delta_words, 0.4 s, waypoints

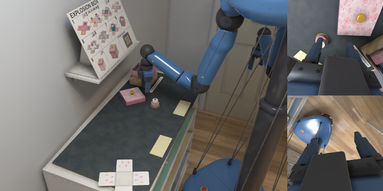R 742 915 1644, 0 100 0, 84 0 54, 94. L 20 892 1347, -2 100 2, -26 -2 97, 62. Base. Camera 1881, 1 58 82, 100 -1 0

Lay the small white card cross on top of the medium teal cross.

R right 0 L left 21 down 15 near 102 tipnear 1 ccw 17 tipright 1 B500500500
